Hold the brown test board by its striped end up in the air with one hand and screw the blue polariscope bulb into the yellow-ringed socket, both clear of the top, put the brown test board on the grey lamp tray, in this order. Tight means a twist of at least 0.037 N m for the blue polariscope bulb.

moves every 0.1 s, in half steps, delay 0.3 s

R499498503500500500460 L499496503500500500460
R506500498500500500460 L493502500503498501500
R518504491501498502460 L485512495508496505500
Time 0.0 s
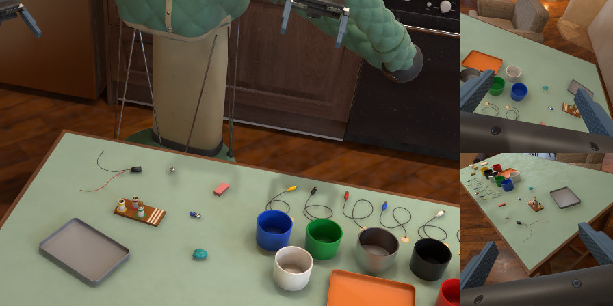C539 R390716610565540435430496428110e307774731 L558681574480542412402488516110e641747672

R538514478503496505460 L470530486515492509500
R557522463504494507460 L454546477525486513500
R567528457505494508468 L445554474529484515500
R566526458505494508500 L445554474529484515500
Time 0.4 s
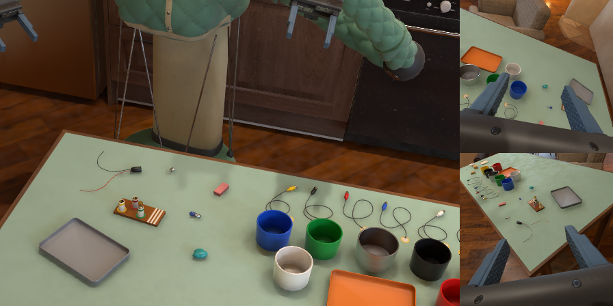C539 R394718608565542436431496427058e309774727 L555684572481547414402484512070e643743671

R558522465504494507500 L449548480526486514500
R544514476503496505500 L464532488518490510500
R526506488502498503500 L478518495510496505500e516400506
R516504492 L489512498508496505500e518388517
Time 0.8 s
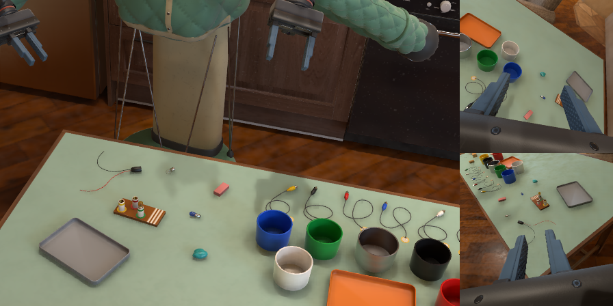C539 R406723599565547440434495425026e314774717 L545695566485560421403475499070e646726667

R515504490501500502500 L491510497508496505500e513342527
R515504490501498502500 L487510499508496505500e506318532
R515504493501498502500 L483512499505498504500e493350519
R516504492501498502500 L484510498505498504500e487384509
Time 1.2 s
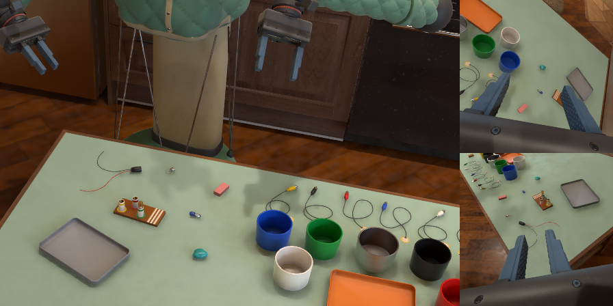C539 R412726596565549442436495423026e317774710 L541700564487566426405471491070e649704668

R516504492 L486512497508498505500e482412498
R517504489501498502500 L488510496508498505500e478420492
R524508485502498503500 L481516493509496503500e469404485
R540512477503498505500 L471526488514492507500e452390469
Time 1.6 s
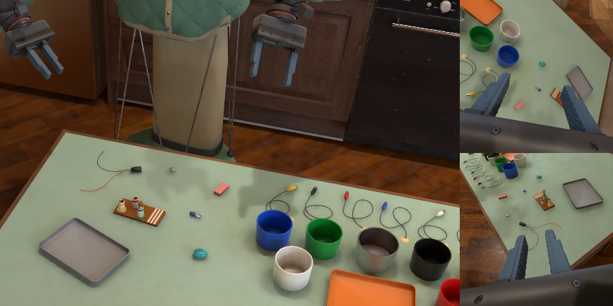C539 R416727594565551444437495423026e319774706 L538703563486569429406469488070e650676673

R553518468504496507500 L459536481518490510500
R564520459504494507500 L459536481518490510500
R574526452504494507500 L468530487514492507500
R582526450505494508500e565496427 L481516496509496506500
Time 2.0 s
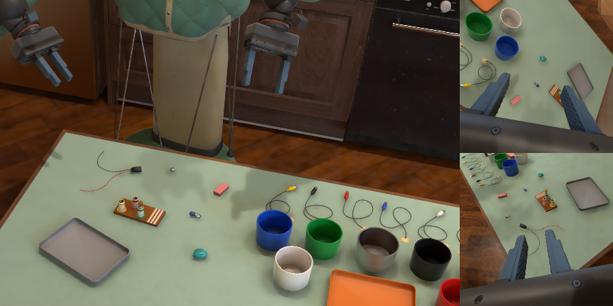C539 R424730588565554446439495421026e325773698 L532709559487575435408466479070e641653668

R583526451507494510500e568494428
R585526450505494508500
R580528451504494509500
R582530447505494508500
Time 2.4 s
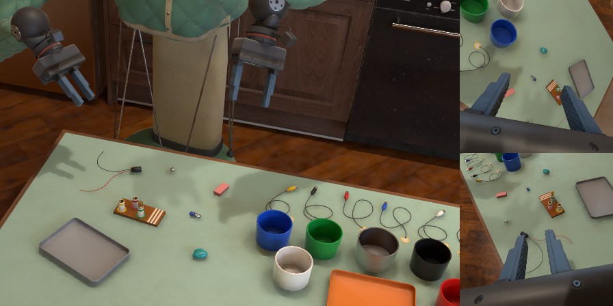C539 R438736578564560451442495418026e333772688 L527714557486579441411464473070e636648663

R581528448505494508500 L497496502
R581530448507494510500
R582530447507492510500e581478438
R583530449507492510500e585476440
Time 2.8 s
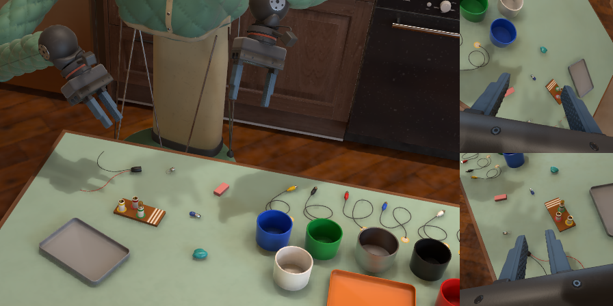C539 R455742567562565457446495416026e346769674 L527713557486579440411464473070e636648663

R580530451507492510500e584476446
R577532450505492511500
R577536450508492512500
R577540450508492512500
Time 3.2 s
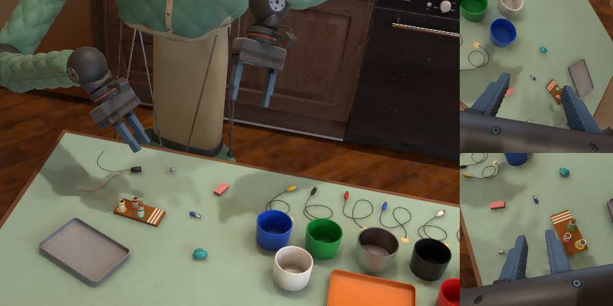C539 R472749556559572464452496412026e361764662 L527714557486579440411464473070e636647663

R575542454509490513500
R565546460510488515500
R550544467510488515500 L500496504
R537538476509490513500e579472475
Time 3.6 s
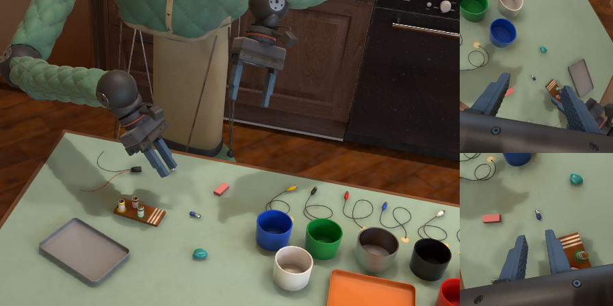C539 R488758545555579472458497409026e378757652 L527713557486579440411464473070e636647663

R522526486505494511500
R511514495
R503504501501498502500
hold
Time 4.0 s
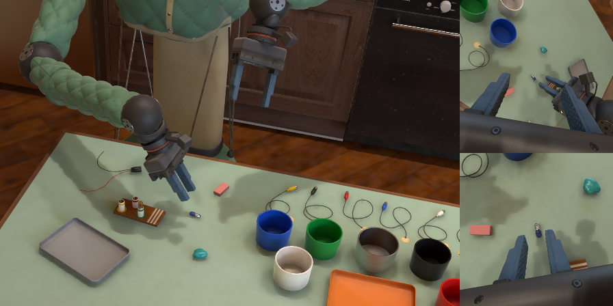C539 R499767538549585482466500406026e393750645 L527714557486579440411464473070e636647663

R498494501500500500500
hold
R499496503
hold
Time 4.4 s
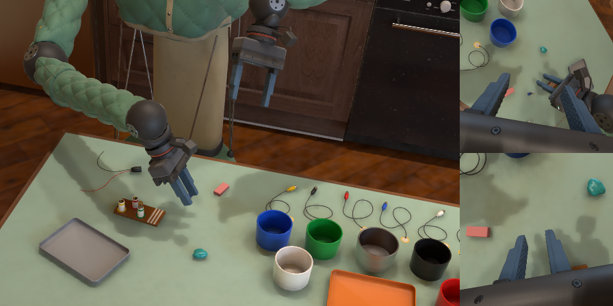C539 R500769538548586484467500406026e397749644 L527713557486579440411464473070e636647663

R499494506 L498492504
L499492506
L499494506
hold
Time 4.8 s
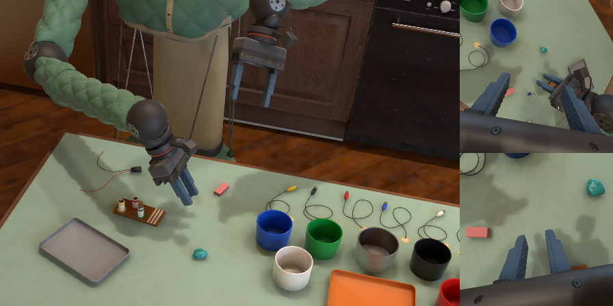C539 R500769538547587483467500406026e397749644 L527714557486579440411464473070e636647663

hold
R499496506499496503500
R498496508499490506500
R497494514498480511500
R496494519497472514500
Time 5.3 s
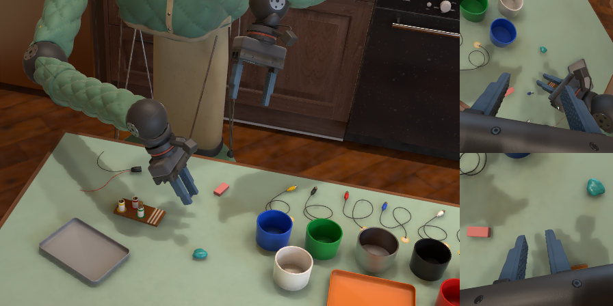C539 R500769538547587484467500406026e397749644 L527713557485579440411464473070e636647664

R496494524496468517500
R496496524496468517500
R496492524498466518500
R496492524498466518500
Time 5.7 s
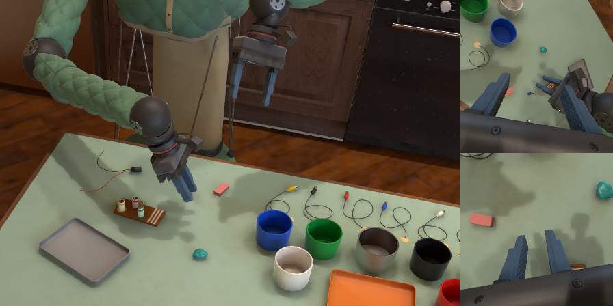C539 R499768540542590489482497402026e397746643 L527713557486579440411464473070e636647664

R497494525498466518500
R496494524496466517500
R496494524496466517500
R495494522496466517500e525480491
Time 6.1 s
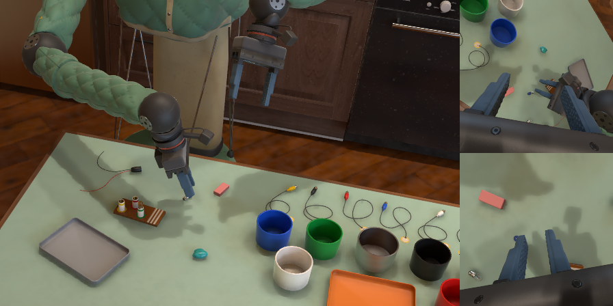C539 R499768545532595496506493400026e398740640 L527713557486579440411464473070e636647664

R497494521496466519500e528478492
R497498521496466519500
R496498517498466518500
R497502514496466517500
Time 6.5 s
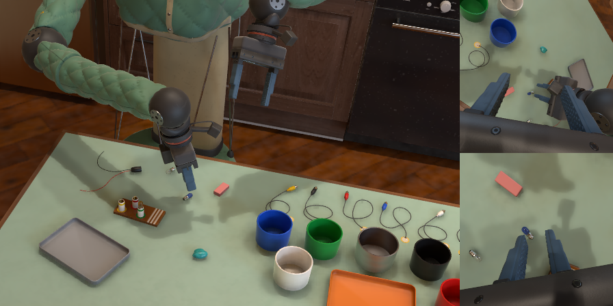C539 R498768550519598500534493406026e399734639 L527713557486579440411464473070e636647664

R498502511496468517500
R498504511496470517500
R497502507499476513500
R499500506498484508500
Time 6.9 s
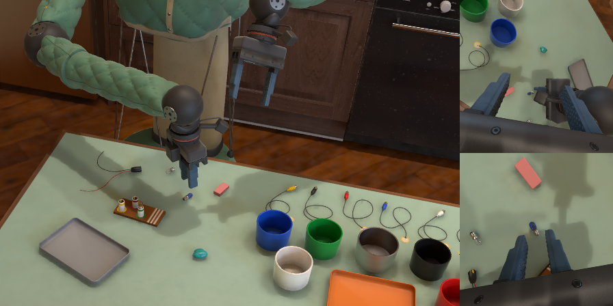C539 R498769552507600501556497417026e401730637 L527713557486579440411464473070e636647664

R498498504
hold
R498496501500500500500 L498496504
R499496503
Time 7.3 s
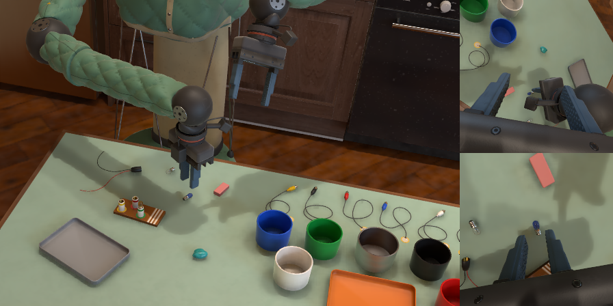C539 R498769553500600500566500424026e402727636 L527713557486579440411464473070e636647664

R499498503
R499506503
R499516503500498500500
R499530503
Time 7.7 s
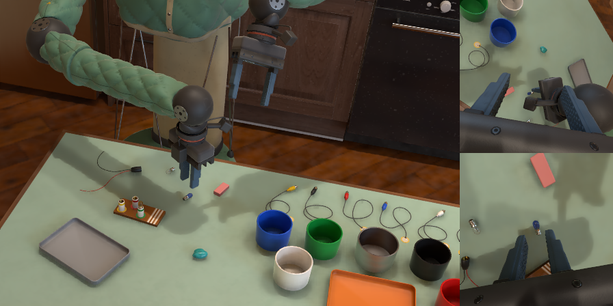C539 R498769553500600500566500425026e403727636 L527713557486579440411464473070e636647664

R499540503500498500500
R499542503500498500500e522528505
R499534503e522526505
R499520503
